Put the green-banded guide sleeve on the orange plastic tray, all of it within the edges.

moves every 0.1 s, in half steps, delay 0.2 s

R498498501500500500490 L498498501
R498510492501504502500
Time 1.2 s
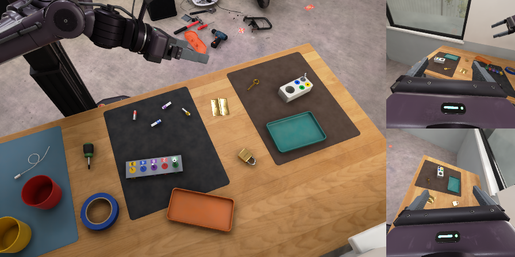C560 R505628375585551516541458419110e376604339 L505640494560509421421498439110e397658577

R498528480505512504480
R496546470509520508500
R493560460511526512481
R490568455512530514500
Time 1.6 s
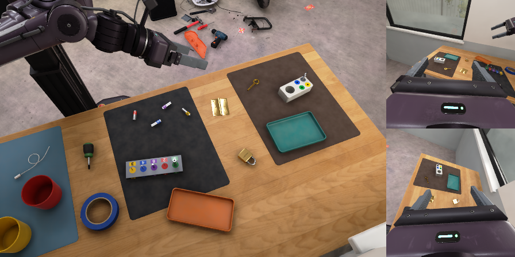C560 R505635370583554510534464413083e376603339 L505640494560510421421498439110e397658577

R489572456514532513490
R485574458514532513500
R481574458512532514490
R477572460512530514500e517498493
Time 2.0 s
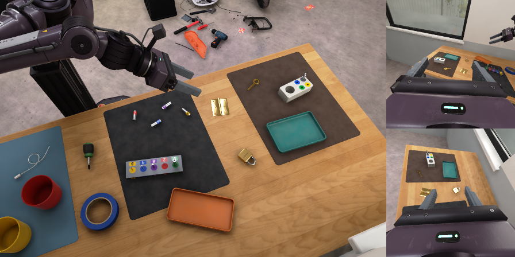C560 R503650361579561498517475405070e377601339 L505640494560510421421498439110e397658577

R475574464512530514489e517502490
R473574465512532514500 L496500500
R468574465512532514490
R466574469514530513500
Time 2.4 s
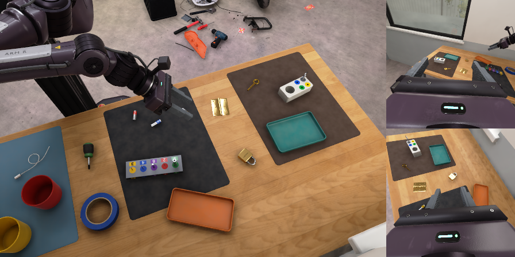C560 R498666353570570487496485401049e380600338 L505640494560510421421498439110e397658577

R464574470514530513495
R462574471512532514500
R460572475512532514500e525506488
R458572476512530514500e525514488
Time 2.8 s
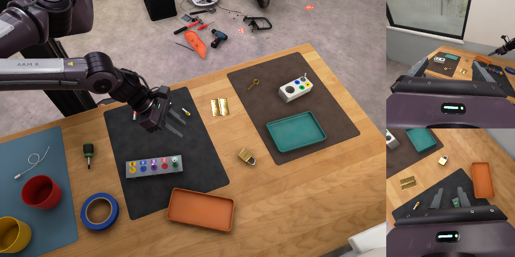C560 R491683346559578479474494404034e385599336 L505640494560510421421498439110e397658577

R458570478512530514500
R462560482511526512500
R469546486509522508500
R477530492506514506500
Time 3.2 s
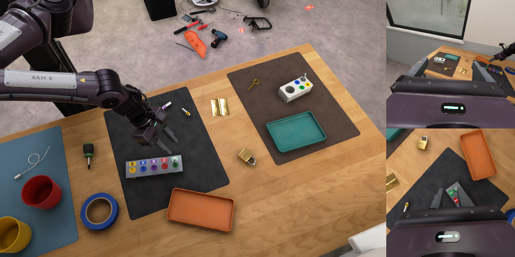C560 R483698341545586475454499411034e390601334 L505640494560510421421498439110e397658577

hold
R496500500
hold
hold
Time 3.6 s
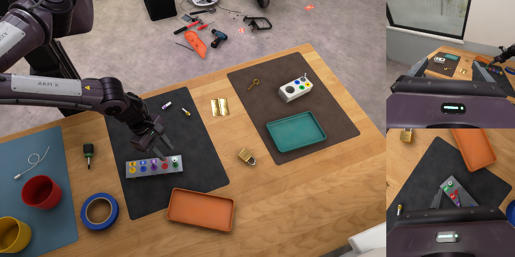C560 R480702339542587475448500414034e391601333 L505640494560510421421498439110e397658577

hold
hold
R498496504
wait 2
R500500500
R504512495
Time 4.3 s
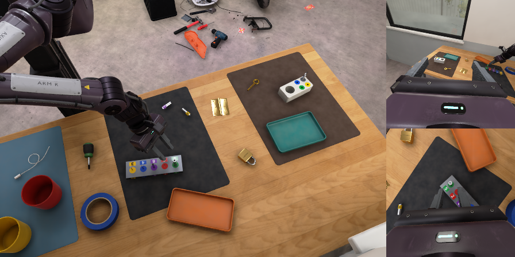C560 R480702340542587475449500414034e391601333 L505640494560510421421498439110e397658577

R511526491
R515534489
R517536490500500500497
R516532491
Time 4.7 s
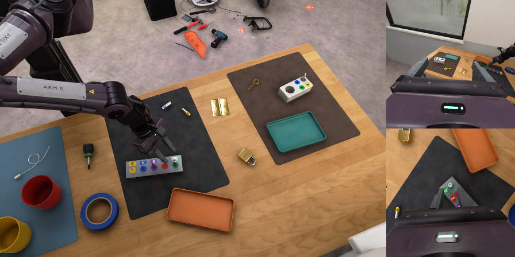C560 R483707338541587475449500414034e396603332 L505640494560510421421498439110e397658577

R511528491
R508520493
R505514497
hold
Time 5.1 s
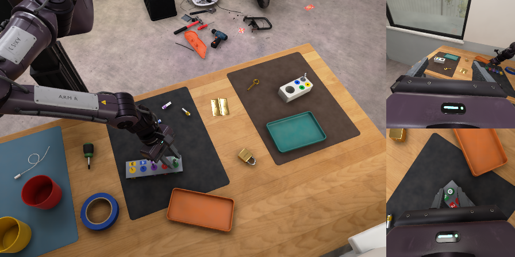C560 R486714336541588475448500414031e402605330 L505640494560510421421498439110e397658577

R498500501
hold
R498498501500500500469
R498498501
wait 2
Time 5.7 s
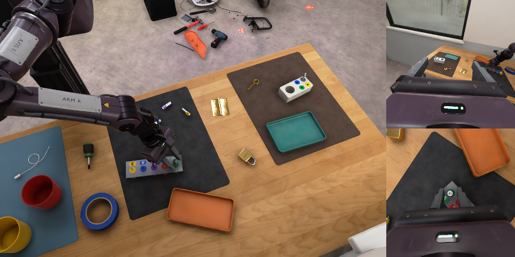C560 R487715336541588475448500414031e403606330 L505640494560510421421498439110e397658577

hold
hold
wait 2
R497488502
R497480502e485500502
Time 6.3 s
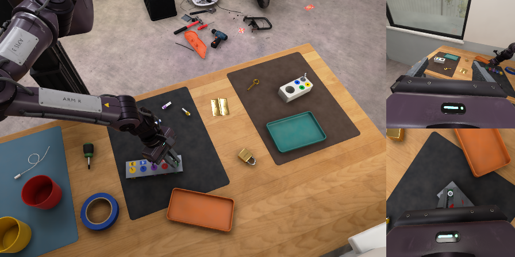C560 R487715336541588475449500414011e403606330 L505640494560510421421498439110e397658577

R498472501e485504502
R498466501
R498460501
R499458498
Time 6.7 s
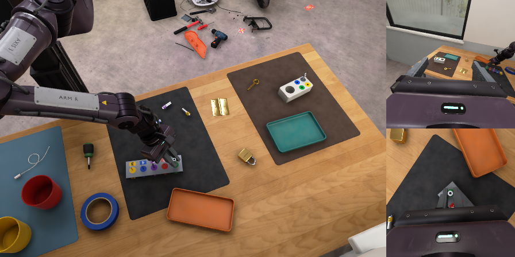C560 R487711336541588475448500414012e399605331 L505640494560510421421498439110e397658577

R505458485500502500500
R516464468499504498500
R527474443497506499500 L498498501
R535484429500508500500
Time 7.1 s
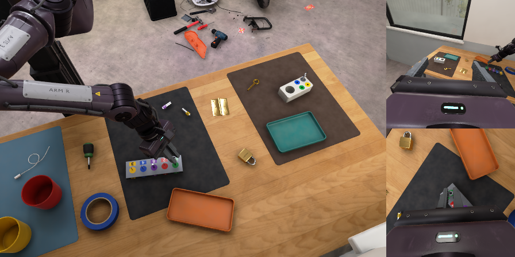C560 R488702334541588475448500415011e396604332 L505640494560509421421498439110e397658577

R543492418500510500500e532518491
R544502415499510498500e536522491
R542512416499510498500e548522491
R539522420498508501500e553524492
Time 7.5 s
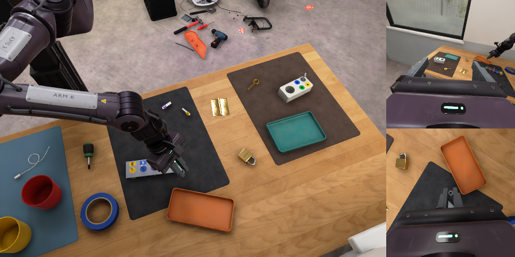C560 R497699317540588473443500418011e402607330 L505640494560510421421498439110e397658577

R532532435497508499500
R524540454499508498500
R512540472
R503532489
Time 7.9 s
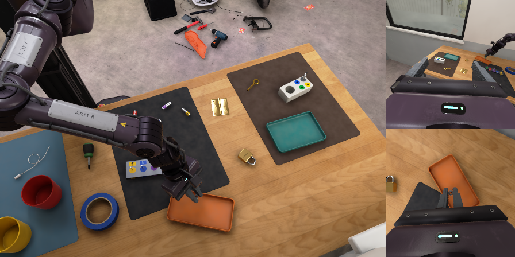C560 R505706301538588470437500422011e413612329 L505640494560510421421498439110e397658577

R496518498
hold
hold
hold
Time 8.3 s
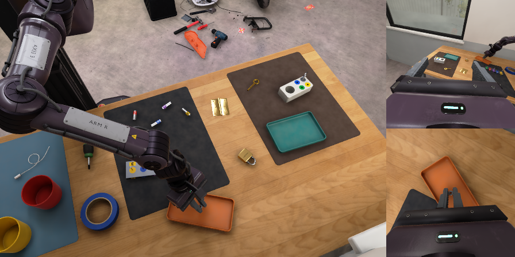C560 R506712299537587469436500423011e415613329 L505640494560510421421498439110e397658577

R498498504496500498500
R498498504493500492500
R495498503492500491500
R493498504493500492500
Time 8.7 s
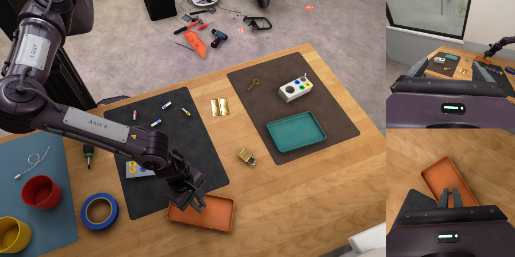C560 R506712299539586468436500423011e415612329 L505640494560510421421498439110e397658577

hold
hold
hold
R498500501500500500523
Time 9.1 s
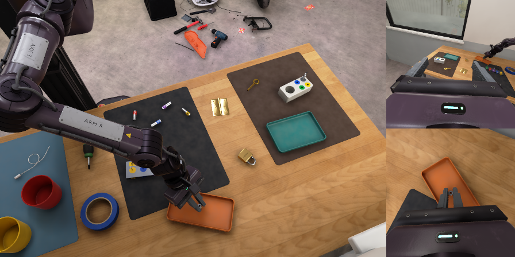C560 R506712299543583465436500423011e413612329 L505640494560510421421498439110e397658577

hold
hold
hold
hold
hold
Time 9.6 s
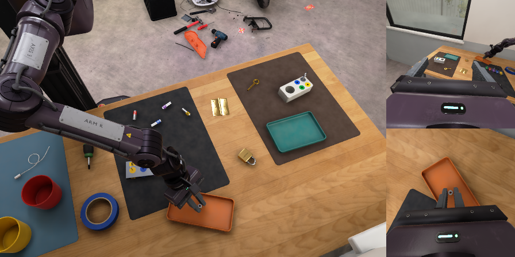C560 R506712299542583465436500423029e413612329 L505640494560510421421498439110e397658577

R493486504500500500508
R487470510
R479450516500500500508
R473430525
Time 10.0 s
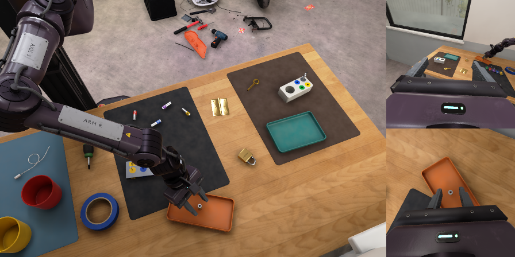C560 R505710300542584465436500423042e411611329 L505640494560510421421498439110e397658577

R466418529
R464412530e441482511
R468418528
R472434523
